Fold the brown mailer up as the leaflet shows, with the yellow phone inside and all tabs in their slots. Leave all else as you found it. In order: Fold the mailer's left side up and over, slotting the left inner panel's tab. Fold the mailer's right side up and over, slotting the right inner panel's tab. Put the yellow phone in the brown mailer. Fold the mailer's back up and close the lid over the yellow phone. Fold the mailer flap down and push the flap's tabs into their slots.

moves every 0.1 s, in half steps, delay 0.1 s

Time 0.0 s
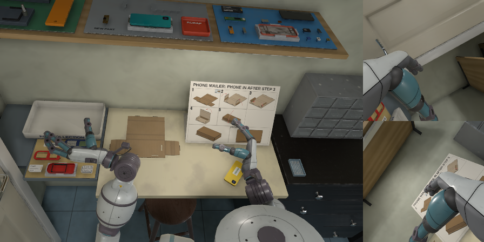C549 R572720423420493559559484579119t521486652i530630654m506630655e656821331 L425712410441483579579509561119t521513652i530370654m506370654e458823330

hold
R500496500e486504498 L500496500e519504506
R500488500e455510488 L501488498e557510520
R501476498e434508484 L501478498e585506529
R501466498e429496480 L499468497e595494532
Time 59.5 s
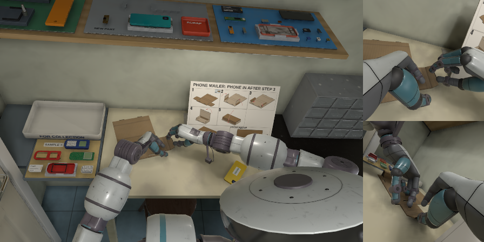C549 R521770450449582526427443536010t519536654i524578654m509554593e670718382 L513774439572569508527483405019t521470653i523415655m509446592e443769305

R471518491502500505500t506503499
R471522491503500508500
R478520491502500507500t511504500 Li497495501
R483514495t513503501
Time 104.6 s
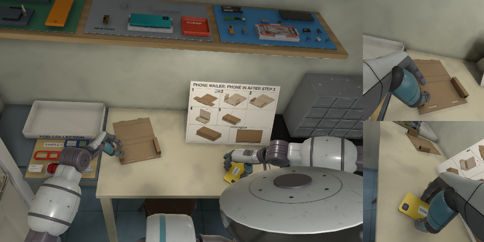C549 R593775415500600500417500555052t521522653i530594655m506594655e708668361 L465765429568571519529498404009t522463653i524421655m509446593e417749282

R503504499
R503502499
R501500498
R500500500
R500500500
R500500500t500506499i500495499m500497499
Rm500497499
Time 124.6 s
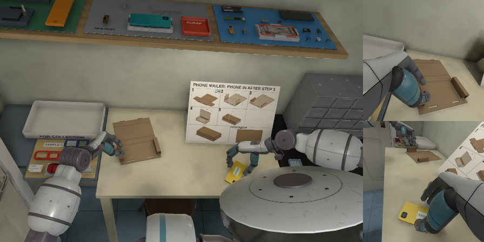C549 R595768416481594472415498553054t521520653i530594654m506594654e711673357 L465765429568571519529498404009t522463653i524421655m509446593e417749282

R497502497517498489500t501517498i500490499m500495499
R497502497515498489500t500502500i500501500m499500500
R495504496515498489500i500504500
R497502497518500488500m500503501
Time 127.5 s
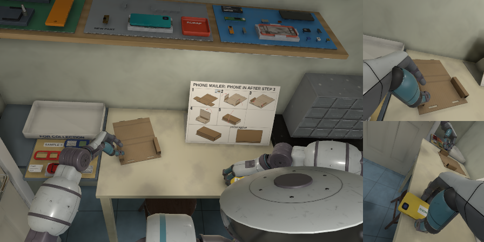C549 R594775399500600501401500513054t521520653i530595654m506595654e712671356 L465765429568571519529498404009t522463653i524421655m509446593e417749282

R500502468498478499500
R499504476498484499500
R499502485500490500500i500497500
R499502491500494500500t501505499
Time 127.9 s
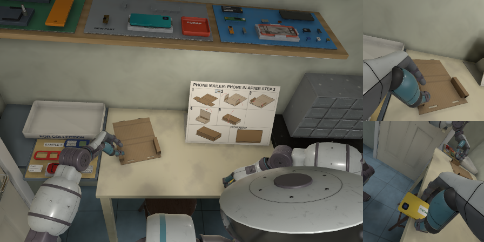C549 R594775393500600500400500497054t521520653i530595654m506595654e712672355 L465765429568571519529498404009t522463653i524421655m509446593e417749282

hold
hold
hold
Rt501501500i500502500m500503500
Rt500497500i500506500m500507500
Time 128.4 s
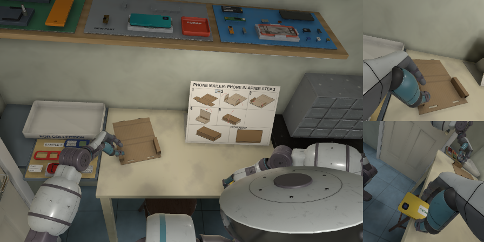C549 R594775392500600501400500494054t521520653i530595654m506595654e712672355 L465765429568571519529498404009t522463653i524421655m509446593e417749282

Rt500496500i500507500m500508500
Rt500495500i500506500m500505500
Ri500505500m500501500
hold
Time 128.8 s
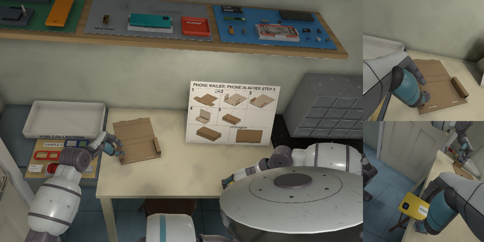C549 R594775392500600500400500494065t521517653i530600654m506602654e712672355 L465765429568571519529498404009t522463653i524421655m509446593e417749282

R500500496
R501496486
R503494471m500499500
R503494454i500499500e515494478
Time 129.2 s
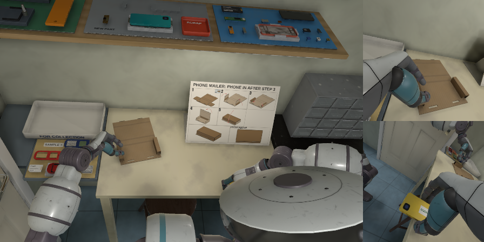C549 R594775390500600500400500494068t521515653i530604654m506602654e713672355 L465765429568571519529498404009t522463653i524421655m509446593e417749281

R504500452i500498500e512496481
R502506467
R499512485
R500512496
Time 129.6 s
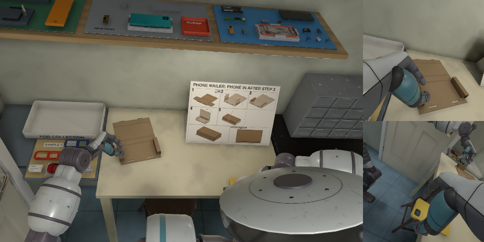C549 R594775382500600501400500494067t521515653i530602654m506601654e715672351 L465765429568571519529498404009t522463653i524421655m509446593e417749281

R500510500
hold
hold
Rt500502500i500498500m500498500
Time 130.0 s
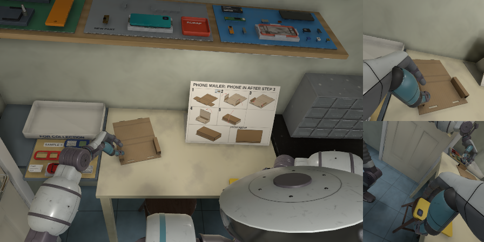C549 R594777381500600500400500494067t521515653i530602654m506601654e715672351 L465765429568571519529498404009t522463653i524421655m509446593e417749282

Rt500505500i500495500m500495500
Ri500495500
Rt500504500i500495500m500495500
Rt500504500i500495500m500495500
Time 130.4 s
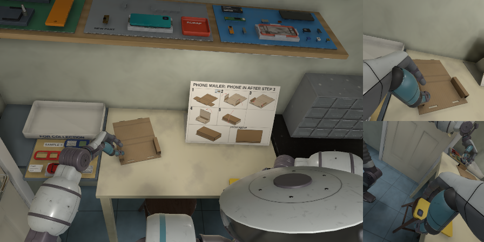C549 R594777381500600500400500494059t522518653i530598654m506597654e715672351 L465765429568571519529498404009t522463653i524421655m509446593e417749282

Rt500499500i501500500m500501500
Rt501511499i500495499m500498499
Rt501522496i500488498m500494498
Rt502530494i499482497m500490498
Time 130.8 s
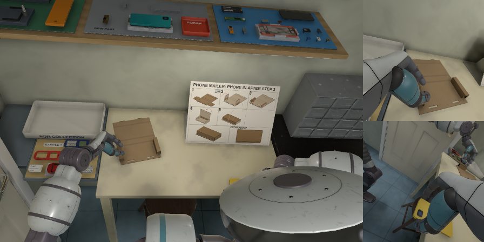C549 R594777381500600500400500494055t522520653i530595654m506596654e715672351 L465765429568571519529498404009t522463653i524421655m509446593e417749282

Rt502528494
Rt502529494i500480497m500488498
hold
Rm501489498
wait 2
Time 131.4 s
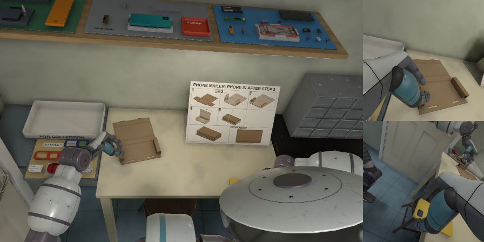C549 R594777381500600500400500494053t521521653i530594655m506595654e715672351 L465765429568571519529498404009t522463653i524421655m509446593e417749282

R501498498
R500492500
R499486502
R500482506
R497478518500504500500
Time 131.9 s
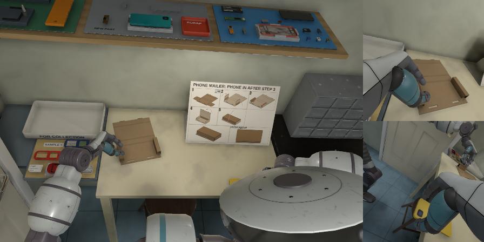C549 R594775381500600500400500494053t521521653i530594655m506595655e715672351 L465765429568571519529498404009t522463653i524421655m509446593e417749282

R495476535500508500500
R490476548500516500500e490484515
R485476554500522500500e488482519
R478476556500526500500e481484527
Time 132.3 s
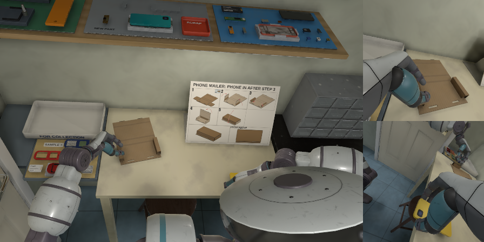C549 R593771387500600500400500501053t521521653i530594655m506595655e714670352 L465765429568571519529498404009t522463653i524421655m509446593e417749282

R474480550500528500500
R481486531502520501500
hold
hold
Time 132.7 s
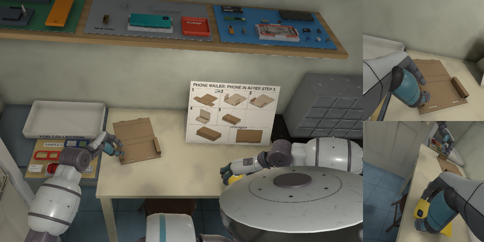C549 R589767397500600499402500518053t521521653i530594655m506595655e711667357 L465765429568571519529498404009t522463653i524421655m509446593e417749282

R501500498t504530494i499481496
hold
hold
hold
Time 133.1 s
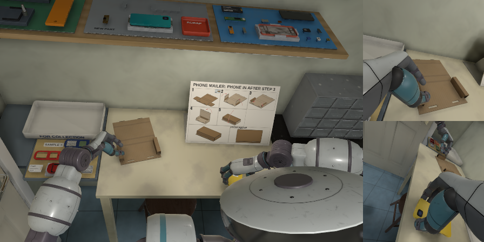C549 R589767397500600500402500519053t522521653i530594655m506595655e711668357 L465765429568571519529498404009t522463653i524421655m509446593e417749282

hold
hold
R482494508500508500500 L493500497
R462490515500516500500 L486498497
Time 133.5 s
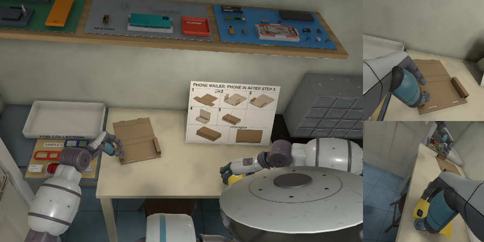C549 R589767397500600500402500519053t523521653i530594655m506594655e711668357 L465765429568571519529498404009t522463653i524421655m509446593e417749282

R450488519500518500500 L481498495
R446490518502520501500e470502540 L479498494
R444490517502520501500e467508541 L475496492
R441490518502520501500 L473494492
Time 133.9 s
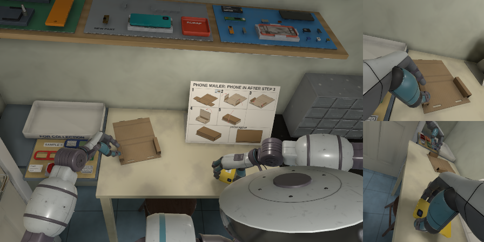C549 R578765401499600499406500533053t523521653i530594655m506594655e706668364 L461764428568571519529498404009t522463653i524421655m509446593e416747280

R436490520502520501500 L473494492
R431492523502518501500 L472496494
R426492525503518499500t501530493m500490497e442524555 L472496494
R420492524503520499500e434522558 L477496493
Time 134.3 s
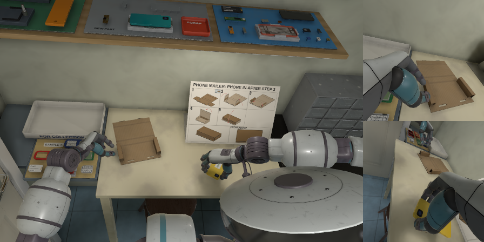C549 R564763406499600499411500546053t523521653i530594655m506594655e697673374 L455763426568571519529498404009t522463653i524421655m509446593e414745278

R415492525502520501500e428524558 L481496495
R410492527502518501500e422526558 L484496496
R407494528502518501500e411526558 L491500496
R405494529502520501500e407522556 L496500499
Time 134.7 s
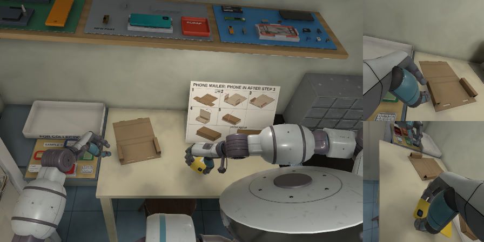C549 R546761411500600499418500558053t522521653i530594655m506595655e682677386 L451762425568571519529498404009t522463653i524421655m509446593e413743276

R403496529502520501500e402522552
R400494530503520499500e398522548
R400494530503520499500e395518543
R401496528502518501500e396518537
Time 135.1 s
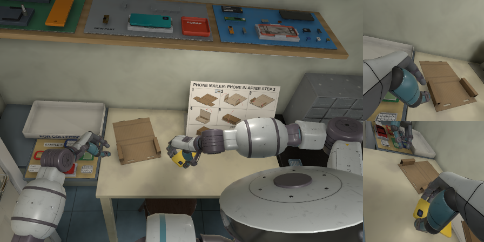C549 R526760418500600499428500569053t522521653i530594655m506595655e661682397 L451762425568571519529498404009t522463653i524421655m509446593e413743276

R406498528502518501500e398516531
R408498526503520499500e400514525
R413498526503520499500e401514522
R418498524502518501500e406512515
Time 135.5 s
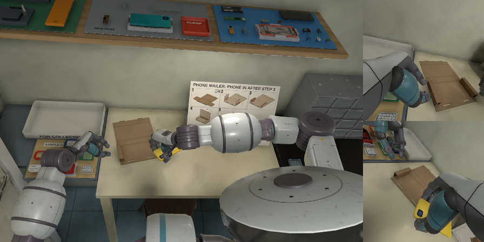C549 R506760423500600499439501579053t522521653i530594655m506595655e639685404 L451762425568571519529498404009t522463653i524421655m509446593e413743276

R423502521502518501500e412512511
R427500521503520499500e414510507
R434504520503520499500e417512504
R439502519503520499500e423510500
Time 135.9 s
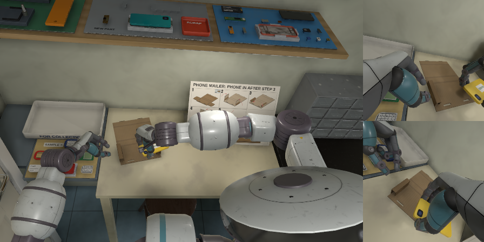C549 R490760428500600499451501587053t522521653i530594655m506595655e620687407 L451763425568571519529498404009t522463653i524421655m509446593e413743276

R444504517502518501500e428508498
R447506514502518501500e431510495
R452512513503520499500
R457514511503518499500e442530488
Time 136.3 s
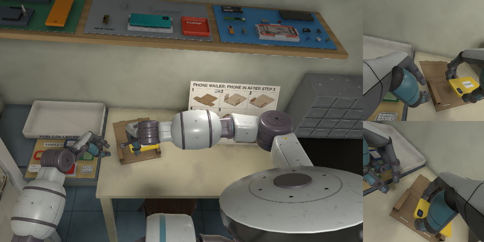C549 R478762432499600499463501593053t522521653i530594655m506595655e605690406 L451762425568571519529498404009t522463653i524421655m509446593e413743276

R476512508502512501500e467528491
Re491514496
R502498501
hold
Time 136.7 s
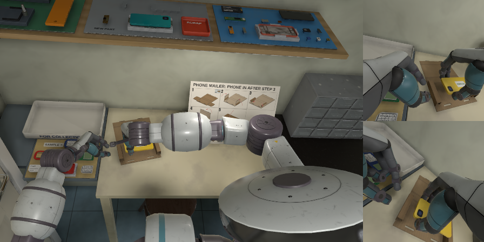C549 R473763433499600500471500596053t522521653i530594655m506595655e597694405 L451762425568571519529498404009t522463653i524421655m509446593e413743276

hold
hold
R498500499
hold
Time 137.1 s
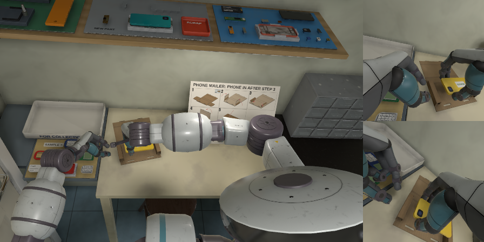C549 R474764433499600500470500595053t522521653i530594655m506595655e597694404 L451762425568571519529498404009t522463653i524421655m509446593e413743276

hold
R500498500
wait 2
R499514504499500502500
R500530506498498506500
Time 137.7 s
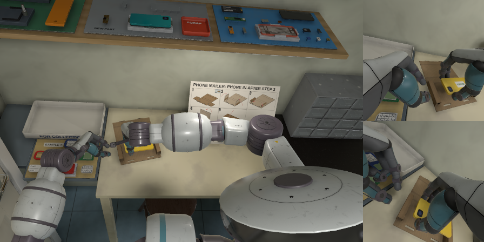C549 R473764433499600500470500595053t522521653i530594655m506595655e597694404 L451762425568571519529498404009t522463653i524421655m509446593e413743276

R500538504
R501534503499500502500
R500526500
R500520500
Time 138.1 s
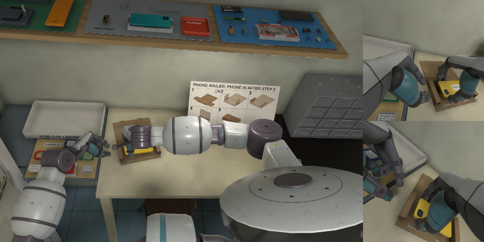C549 R473770434497600499469500595053t522521653i530594655m506595655e598699403 L451762425568571519529498404009t522463653i524421655m509446593e413743276

R500512500e498502499
R500508500t501522496i500486498m500492498e499498502
R500504500t500508499i500495499m500497499e500498500
Rt500499500i500501500m500501500
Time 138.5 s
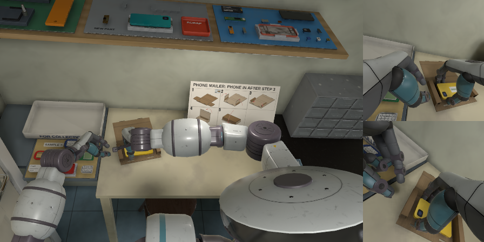C549 R473773434496600499470500595053t522521653i530594655m506595655e598701403 L451762425568571519529498404009t522463653i524421655m509446593e413743276

hold
Ri500501500m500501500
Rt500500499m500501500
Rt500498500i500502500m500502500
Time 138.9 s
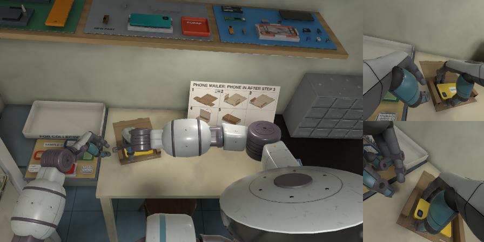C549 R473774434497600499470500595057t522519653i530596655m506596655e598701403 L451763425568571519529498404009t522463653i524421655m509446593e413743276

Rt500494500i500506500m500506500
Rm500505500
Rt500497500i500503500
R500498500
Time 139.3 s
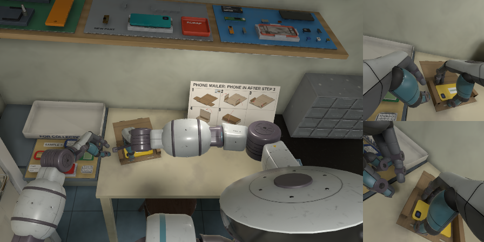C549 R473774434497600499470500595067t522514653i530602655m506601655e598701403 L451762425568571519529498404009t522463653i524421655m509446593e413743276

R500490500t500499500i500501500m500501500
R500478500
R500464500501500496500e499496502
R498458499502500494500e494506498
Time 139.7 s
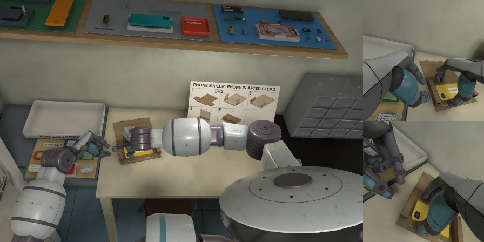C549 R473771434496600499470500595069t522513653i530603655m506602655e598700403 L451762425568571519529498404009t522463653i524421655m509446593e413743276

R499472497e493508497
R500488500e496502499
R502500501501500498500e496502500
hold
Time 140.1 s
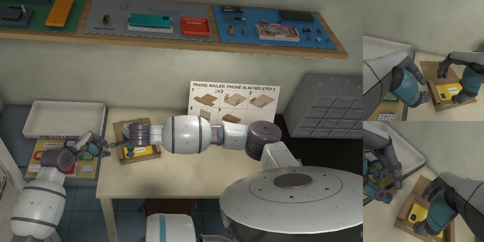C549 R473765434499600500470500595070t522513653i530603655m506603655e598700403 L451762425568571519529498404009t522463653i524421655m509446593e413743276

hold
hold
hold
Rt500499500i500502500m500500499
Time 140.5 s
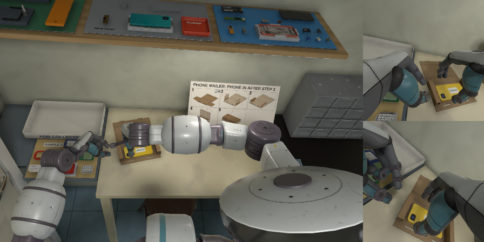C549 R473766434500600500470500595070t522513653i530603655m506603655e597701403 L451762425568571519529498404009t522463653i524421655m509446593e413743276

Rt500494501i498508501m500486495
Rt500484501i495515501m501463476
Rt500478500i493520499m502457454
Rt500481498i494517497m502470452
hold
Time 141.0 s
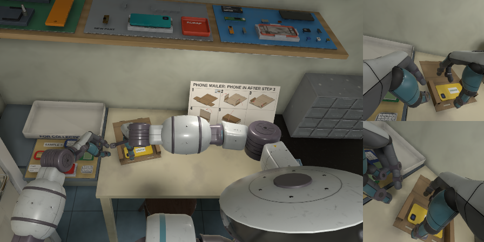C549 R473766434500600500470500595076t521496654i525620655m507565628e597701403 L451762425568571519529498404009t522463653i524421655m509446593e413743276

Rm501497488
Rm501500493
hold
hold
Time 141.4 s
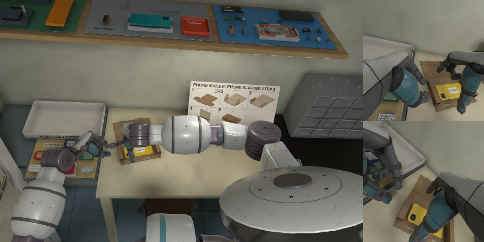C549 R473766434500600500470500595085t521486652i522629653m509554596e597701403 L451762425568571519529498404009t522463653i524421655m509446593e413743276

hold
hold
R499496508497500501500t500505501i499494501
R497492518t500508502i499489502
R498492527495500502500t500510501i500488501
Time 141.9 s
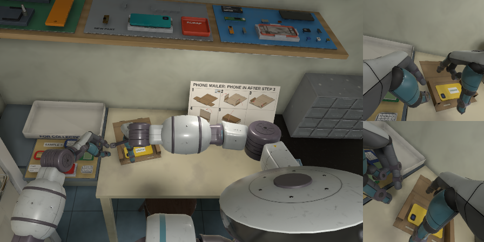C549 R473765434499600500470500595083t521488652i522627653m509554593e597701403 L451762425568571519529498404009t522463653i524421655m509446593e413743276

R497496529t500511500i500489500
R499500536495502502500t500511500i500490500
R497502540t500510500i500490500e494496500
R498506544497500503500t500510500i500490496e494496500
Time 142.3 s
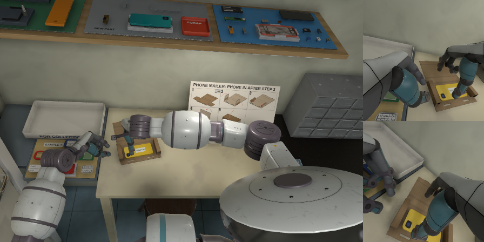C549 R473764440498600496470503595061t522502653i521612654m509554593e597700403 L451762425568571519529498404009t522463653i524421655m509446593e413743276

R495506545497500503500t500509497i501490490e492498499
R498508549497500503500t500510491i502491485e490502498
R497506551497500503500t502510485i503491486
R496506548497502503500t502509483i501497492
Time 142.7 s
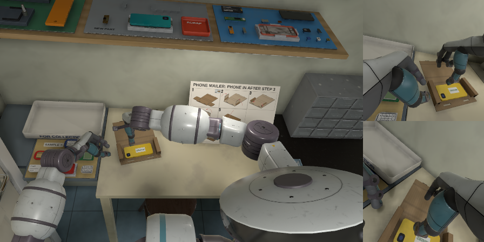C549 R472766450497600493470506595040t522515650i523596644m509554593e594700403 L451763425568571519529498404009t522463653i524421655m509446593e413743276

R495510545497502503500t501504490i501497496
R496508543497500503500t500503496i500501500 L506500502
R499506540t500504500i500496499m500500498 L511500504
R499506536499500504500t500500499i500499500m500500499 L516500504
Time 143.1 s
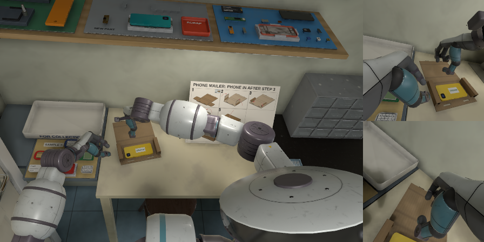C549 R471767460495599490470509595029t524524635i524592635m509554593e591701402 L451762425568571519529498404009t522463653i524421655m509446593e413743276

R498508532497502503500t500500499i500499499e484498498 L517502505
R498506527t501505497i501495498m500500498e484496498 L519502505
R497504525497500501500t500500499i500501500m500500501e486498497 L521502506
R497506518t500499500i500502501e488502498 L525502508
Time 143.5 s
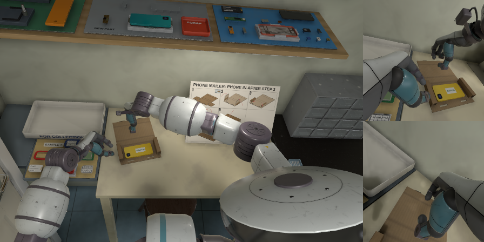C549 R470769467494599487471510595025t524526633i525589634m509554592e587701401 L455763426568571519529498404009t522463653i524421655m509446593e414744278

R497506514t500498501e490500498 L527502508
R498504512e491500496 L525502508
R498504510 L521502506
R498506510 L519504505
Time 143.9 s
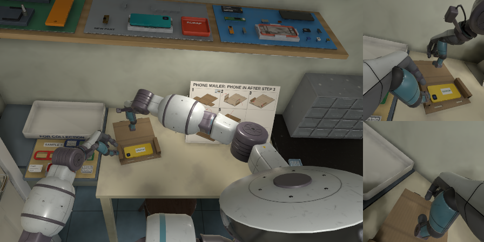C549 R470770470493599486470511595027t524526633i525591635m509554593e584701401 L460763428568571519529498404009t522463653i524421655m509446593e415746280

R496508509 L517506505
R496506511 L513508505
R496506511498500499500 L509508504
R496506509 L506506502
